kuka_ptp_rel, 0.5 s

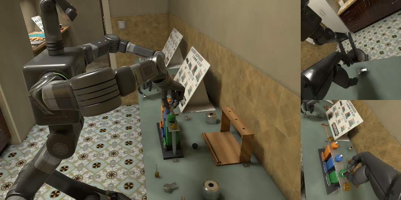R joints 121 51 -112 120 -93 48 -149, 438 -120 1030, 0 0 -100, 75 67 0, 15, tips 14 32 123, 24 61 125, 6 62 125, -10 43 56, -22 42 51. L joints 95 65 -110 84 118 -100 -138, 361 408 878, 0 0 -100, 91 42 0, 46, tips 15 -17 124, 24 -77 126, 6 -77 125, -10 -40 66, -21 -39 60. Torso joints 286. Base. Camera 315 -964 1470, 5 90 -43, 99 -8 -7

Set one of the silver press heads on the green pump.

R: PTP_REL {A1 0.33, A2 -0.36, A3 -1.46, A4 0.09, A5 -0.71, A6 -1.20, A7 0.56}
R: GRIP(0.6)
L: PTP_REL {A1 0.10, A2 0.03, A3 0.04, A4 0.05, A5 0.02, A6 -0.09, A7 0.06}
L: GRIP(46.4)
